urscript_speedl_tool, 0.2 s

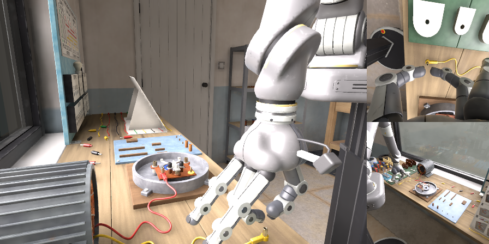R 145 250 349, 0 100 0, -93 0 -37, 9, tips 0 -17 157, 30 125 157, 0 15 160, -30 124 157. Base. Camera 286, 0 22 98, 100 0 0

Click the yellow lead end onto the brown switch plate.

speedl(in_tool([0.001, 0.001, 0.016, 0.00, 0.00, -0.02]), a=5)
rq_move(240)
set_thumb([0.000, 0.000, 0.000])
set_index([0.000, 0.000, 0.000])
set_middle([0.000, 0.000, 0.000])
set_ring([0.000, 0.000, 0.000])
set_base([0.000, 0.000, 0.00])
